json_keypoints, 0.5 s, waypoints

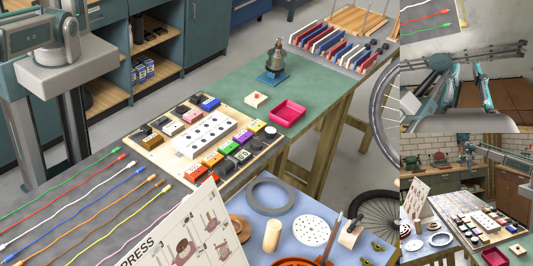R 384 -623 215, 6 10 -99, -16 -98 -11, 28. Camera 1369 -743 960, -49 60 -63, 75 66 5
{"arm": {"points": [376.7, -634.7, 333.9, 387.2, -599.5, 217.2, 379.8, -646.5, 212.1]}}

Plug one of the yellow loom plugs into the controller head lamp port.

{"arm": {"points": [485.8, -510.6, 270.6, 516.9, -444.5, 173.3, 492.9, -471.4, 155.6]}}
